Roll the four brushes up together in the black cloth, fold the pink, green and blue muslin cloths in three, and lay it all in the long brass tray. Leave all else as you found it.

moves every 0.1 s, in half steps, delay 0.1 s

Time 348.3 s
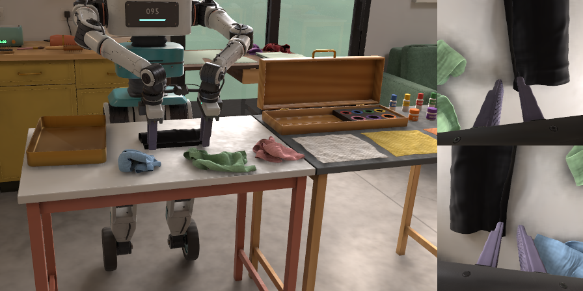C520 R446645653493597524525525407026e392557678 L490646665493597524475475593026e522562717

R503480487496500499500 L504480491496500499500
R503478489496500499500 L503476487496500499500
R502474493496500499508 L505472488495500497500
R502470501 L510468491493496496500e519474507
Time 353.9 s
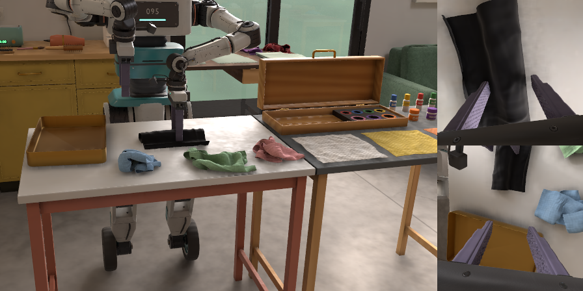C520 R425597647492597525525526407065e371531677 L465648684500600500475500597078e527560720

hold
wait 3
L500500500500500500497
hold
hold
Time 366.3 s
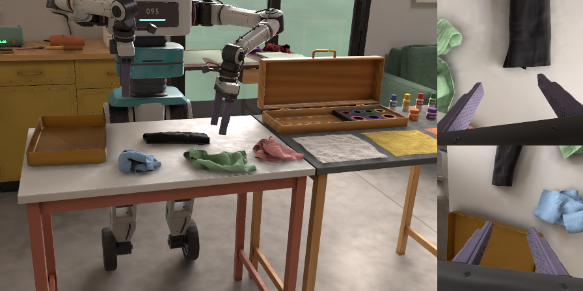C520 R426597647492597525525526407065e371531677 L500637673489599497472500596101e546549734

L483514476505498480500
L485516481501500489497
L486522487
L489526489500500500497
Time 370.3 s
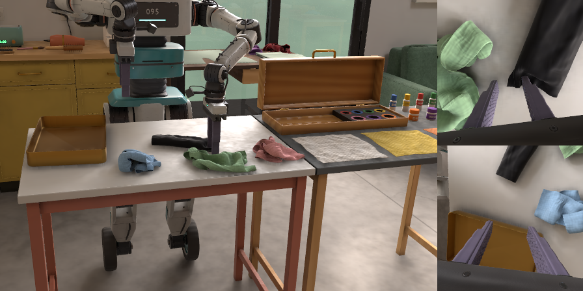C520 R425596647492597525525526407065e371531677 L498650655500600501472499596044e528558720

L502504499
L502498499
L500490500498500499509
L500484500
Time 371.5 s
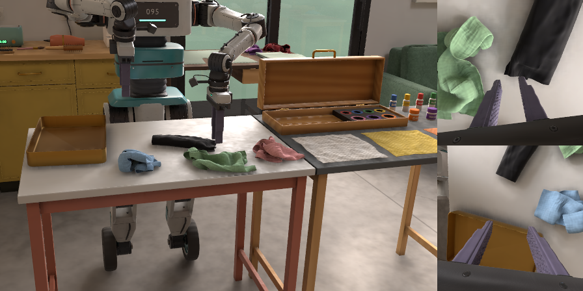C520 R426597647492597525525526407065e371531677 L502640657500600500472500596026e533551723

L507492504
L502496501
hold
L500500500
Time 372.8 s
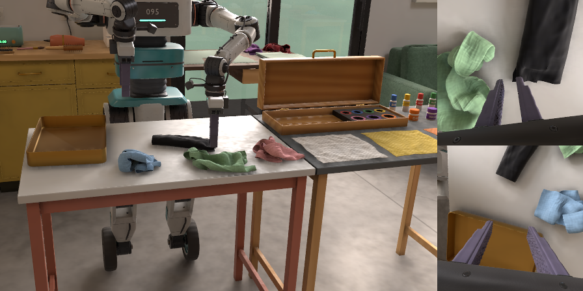C520 R425597647492597525525526407065e371531677 L497644651500600501496499600020e524556718

L494516493500524500500
L499516496500514500500
L500516500
L501514502
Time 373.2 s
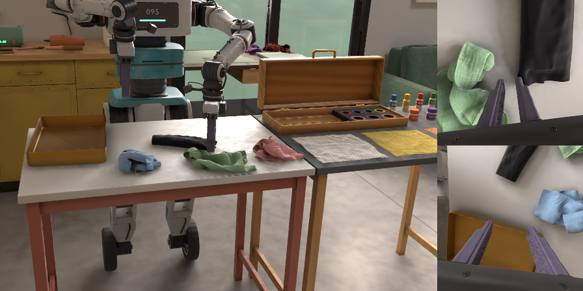C520 R425597647492597525525526407065e371531677 L496648650500600500509500600020e522559717

L501510502
L501504504
L500500508
L501500512e512488505
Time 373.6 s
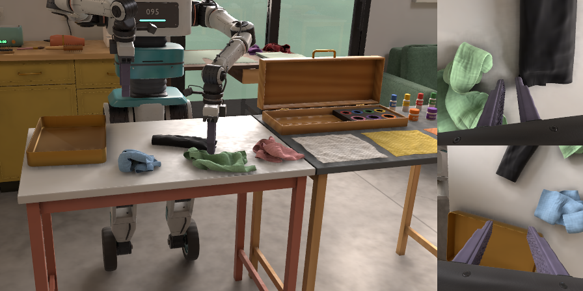C520 R425597647492597525525526407065e371531677 L496649651500600500509500600020e523559717

L502500514
L502500516
L502500516
L501500512
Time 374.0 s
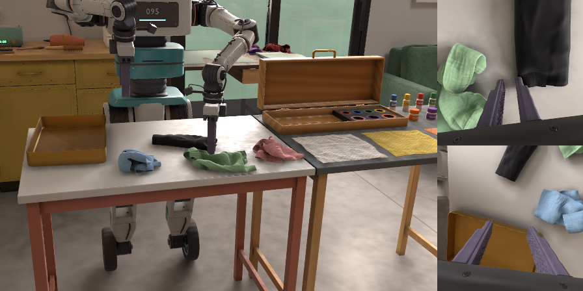C520 R425597647492597525525526407065e371531677 L497650654500600500509500600020e526557719

L500500508
L499502504
L500504500
hold
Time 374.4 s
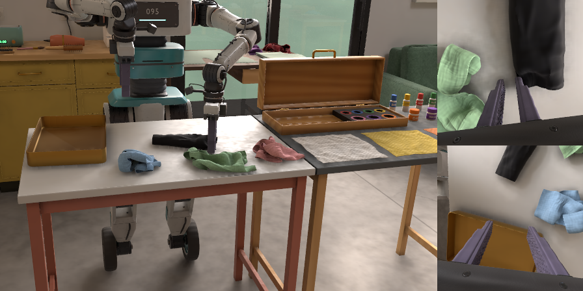C520 R425597647492597525525526407065e371531677 L497650656500600500509500600020e527557719

L498504501
hold
hold
L500504500
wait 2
L499504498500500500495
L499504498500500500490
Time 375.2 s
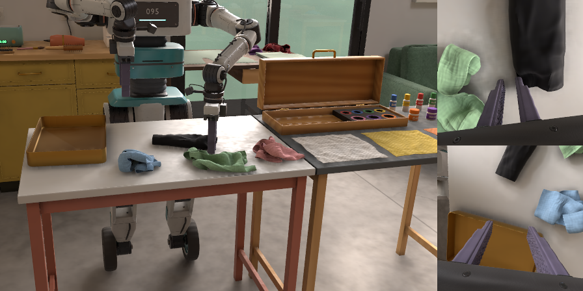C520 R425597647492597525525526407065e371531677 L497650655500600500509500600020e527558719

L499504496
L499504496500500500487
L499504496
L499504498500500500495
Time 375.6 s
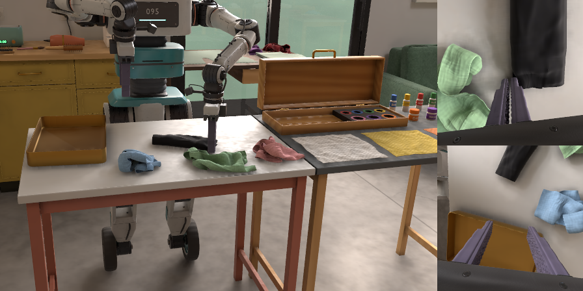C520 R425597647492597525525526407065e371531677 L497650655500600500509500600005e526558719

L501504498
L501504498
hold
hold
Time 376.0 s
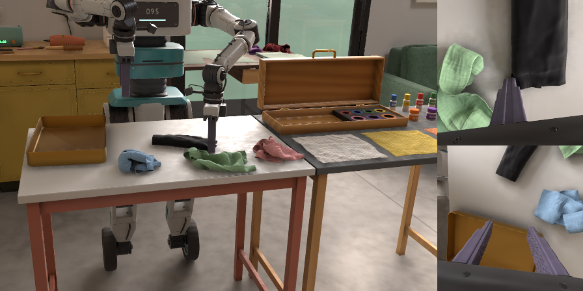C520 R425597647492597525525526407065e371531677 L497650654500600500509500600000e526558719

L500504500
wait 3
L501500498
L501496496
L498490494
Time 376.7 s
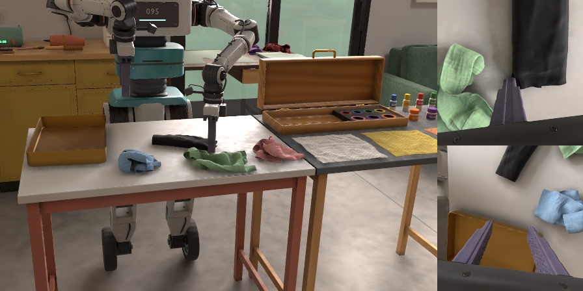C520 R425597647492597525525526407065e371531677 L497650653500600501509500600000e525558718

L498482492
L499478490
L499478490
L500486492
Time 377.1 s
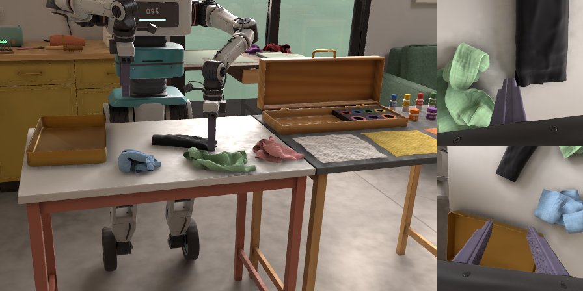C520 R425597647492597525525526407065e371531677 L496645652500600500509500600000e524556718

hold
L500500500
hold
L501500502
L504502507
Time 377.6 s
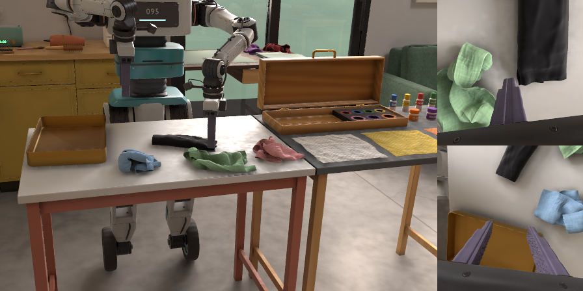C520 R425597647492597525525526407065e371531677 L496645652500600500509500600000e524556718

L506504515
L506506515
L506506513
L503510510500500500500
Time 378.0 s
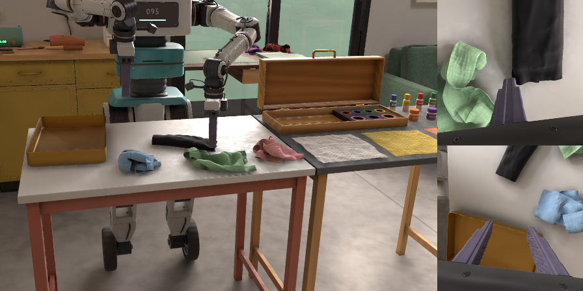C520 R425597647492597525525526407065e371531677 L498646654500600500509500600000e527556719

L500512508
L500512506
L501512504
L501512502
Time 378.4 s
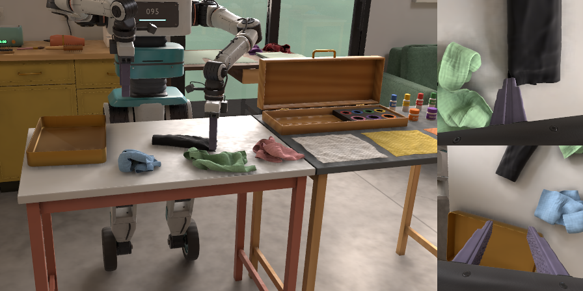C520 R425597647492597525525526407065e371531677 L498648656500600500509500600000e528557720

L500510500
L500508500
L500506500
L500506500
hold
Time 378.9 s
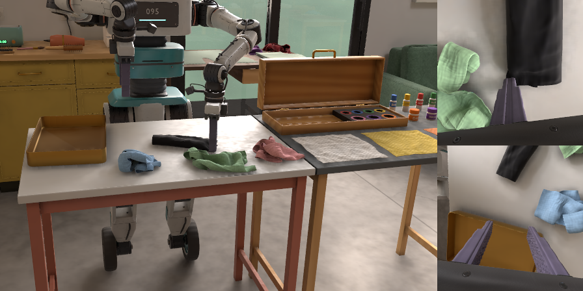C520 R425596647492597525525526407065e371531677 L498649656500600500509500600000e528558720

L499506498
L501506496
L500506492
L501506489
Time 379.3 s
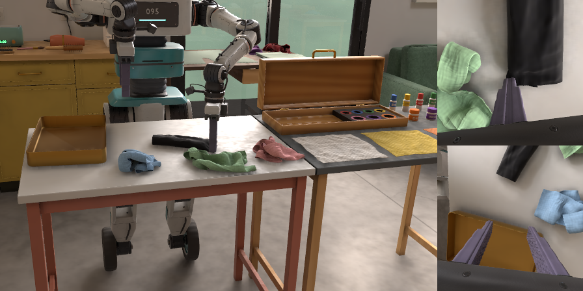C520 R425596647492597525525526407065e371531677 L498649655500600500509500600000e527558719

L500506485
L500506484
L500506484
L502506483
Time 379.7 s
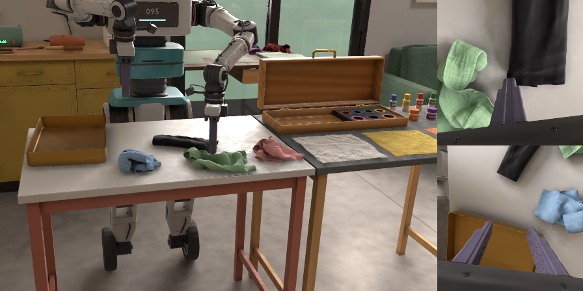C520 R425596647492597525525526407065e371531677 L498650651500600501509499600000e524559718

L502506483
L500506485
L499506490
L500506494
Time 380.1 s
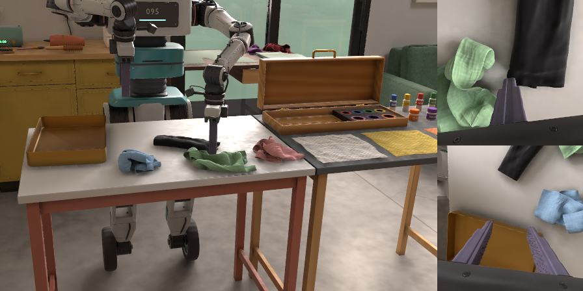C520 R425596647492597525525526407065e371531677 L498649649500600500509500600000e521560716

hold
L499506498
L499502498
L499496498
L500488500e504484499
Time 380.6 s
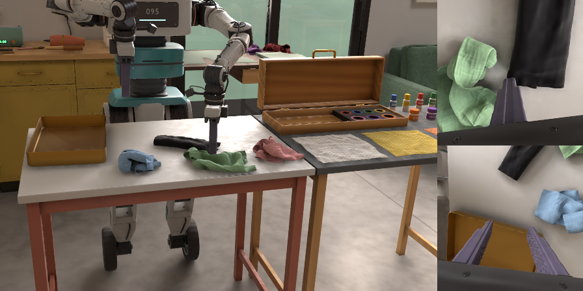C520 R425597647492597525525526407065e371531677 L498649648500600500509500600000e520560716

L500482500500500500510
L500480500
L501484502500500500517
L503486503
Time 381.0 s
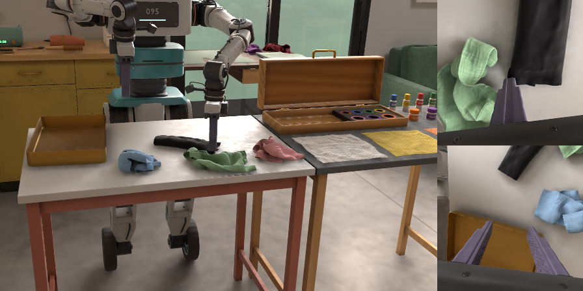C520 R425597647492597525525526407065e371531677 L498645648500600500509500600000e521557716

L505488505500500500526
L506488507
L506490509
hold
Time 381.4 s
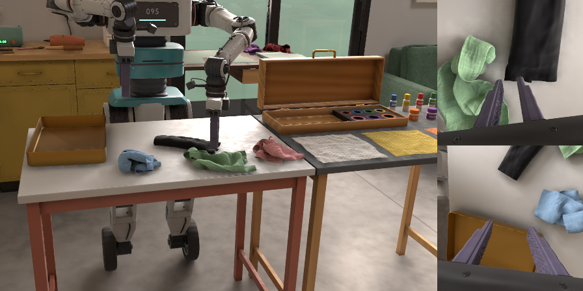C520 R425597647492597525525526407065e371531677 L499643650500600500509500600026e524555717

hold
hold
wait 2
L499496498500486500497
L499494496500472500495
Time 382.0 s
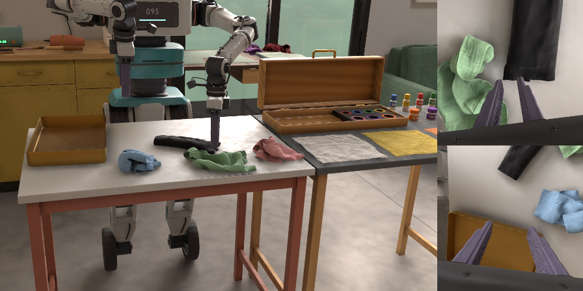C520 R425597647492597525525526407065e371531677 L499643650500600500508500600026e524555717

L499492496500468500500
L499494496500468500497
L499496496500468500500
L499498496500470500497
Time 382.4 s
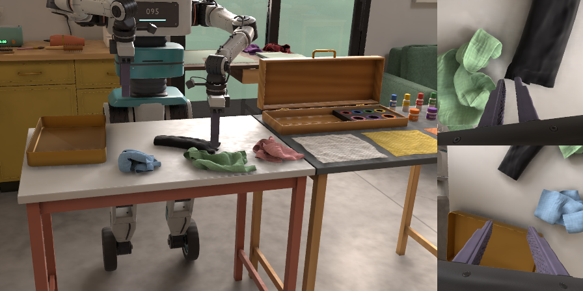C520 R425597647492597525525526407065e371531677 L499641649500600500483500599018e524555717

L499498496500470500500
L499498496500468500500
L499498496500468500500e495494497
L497500497500468500495
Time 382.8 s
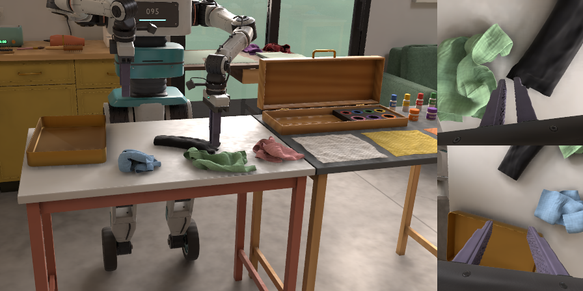C520 R425597647492597525525526407065e371531677 L499641648500600500460500592015e523554717

L497500497499470498500
L498500499500470500500
L499500498500468500500
L499502496500468500500
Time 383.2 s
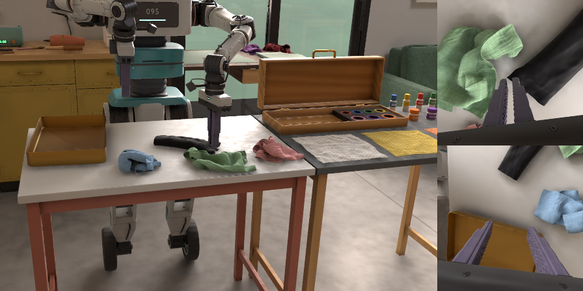C520 R425597647492597525525526407065e371531677 L498641648500600500439500580010e522554716

L497504497500468500500
L495506497500468500503
L495508497500470500503
L495510497500470500497e491498496
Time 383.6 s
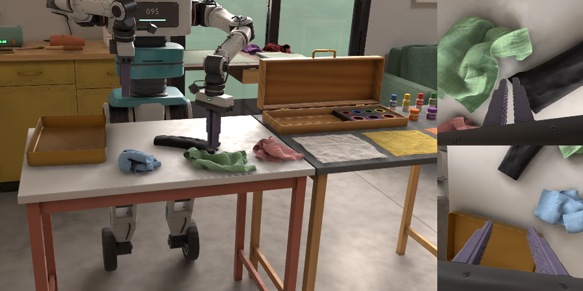C520 R425597647492597525525526407065e371531677 L497642647500600500422500562010e520555716

L495512497500468500500
L497512497500468500487
L498514499500468500500
L498512499500470500500
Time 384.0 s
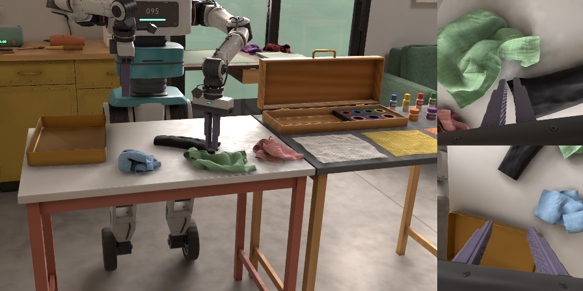C520 R425597647492597525525526407065e371531677 L497644646500600500409500541010e518556715

L498510499500470500500
L498510499500470500500
L498514499500482500500
L500514500
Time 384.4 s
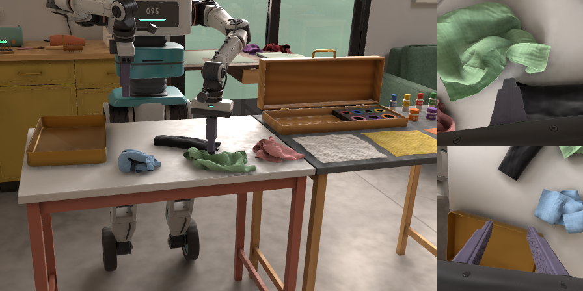C520 R425597647492597525525526407065e371531677 L496647646500600500402500520000e517558714

L500512500
L502510499
L500506500
hold
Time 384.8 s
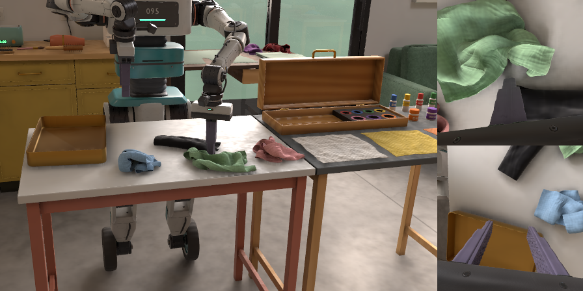C520 R425597647492597525525526407065e371531677 L496649646500600501402500520000e516560714

hold
hold
L500502500
L500504500
L500506500
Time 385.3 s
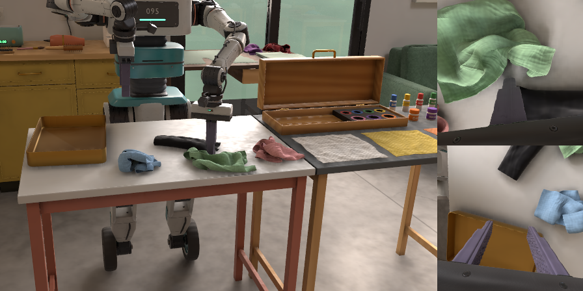C520 R425596647492597525525526407065e371531677 L496650646500600500402500520000e516560714

hold
hold
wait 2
L501504496
L502504493
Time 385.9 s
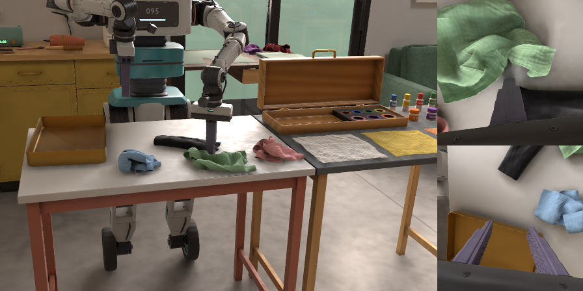C520 R425597647492597525525526407065e371531677 L496650646500600501402500520000e516560714

L502506491
L503506489
L503504489
L503504487
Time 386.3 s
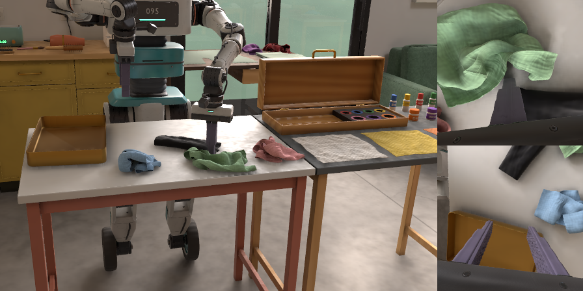C520 R425597647492597525525526407065e371531677 L497650643500600501402500520000e512561713

L503506487
L503504489
L503504489
L502506491
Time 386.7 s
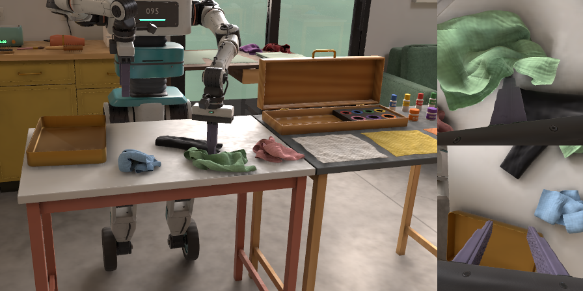C520 R425597647492597525525526407065e371531677 L497650641500600501402500520000e508562712

L501506496
L501504498
hold
L499500498
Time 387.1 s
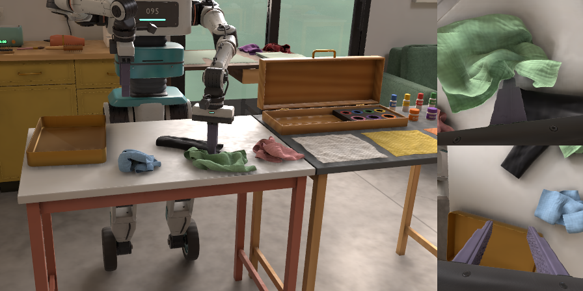C520 R425597647492597525525526407065e371531677 L497650640500600501402500520000e506563712

L500494500
L500484500
L502478499
L500484500
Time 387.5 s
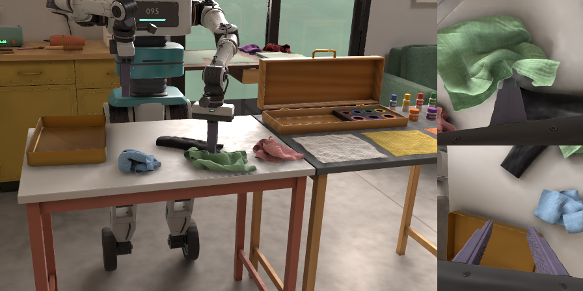C520 R426597647492597525525526407065e371531677 L497647640500600500402500520000e508561712

L500494500
hold
hold
L499484502500502500510
L497470505500504500508
